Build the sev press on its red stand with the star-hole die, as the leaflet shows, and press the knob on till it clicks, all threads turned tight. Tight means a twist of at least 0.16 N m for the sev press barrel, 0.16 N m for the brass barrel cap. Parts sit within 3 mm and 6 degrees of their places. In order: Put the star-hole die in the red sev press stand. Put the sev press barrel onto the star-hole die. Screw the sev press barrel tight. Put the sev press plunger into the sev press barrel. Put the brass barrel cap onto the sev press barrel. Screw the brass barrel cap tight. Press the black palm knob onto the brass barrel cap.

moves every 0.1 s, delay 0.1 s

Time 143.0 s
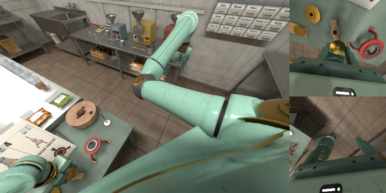C552 R542587361501600501590499543110e501564309 L417643255499600500542500591047e370560206

L519492552500515499500
L519495550501514500500
L515498540501511500500
L511501528501507500500
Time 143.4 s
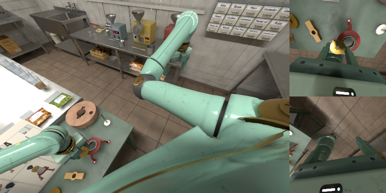C552 R542587361501600500590499543110e501564309 L425641275500600500559500581047e374564226

L506503515501504500500
L503504507501502500500
L501503502500502500500
L500502500
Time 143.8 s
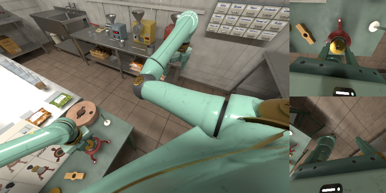C552 R542587361501600500590499543110e501564309 L427642279500600500562500578047e376565230

L500501500
hold
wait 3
L501503500
L501506501
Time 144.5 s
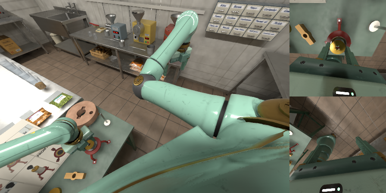C552 R542587361501600500590499543110e501564309 L427642280500600500563500578047e377565231

L501508501
L501508501
L501507500
L500506500
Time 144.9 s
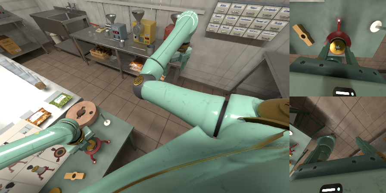C552 R542587361501600500590499543110e501564309 L427646280500600500563500578047e378567231

L500504500
L500502500
hold
L500501499500500500513
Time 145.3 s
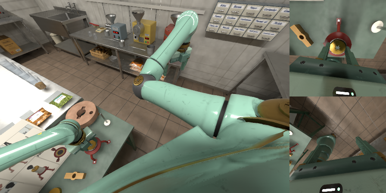C552 R542587361500600500590499543110e501564309 L427648280500600500563500578047e378568231

hold
hold
hold
hold
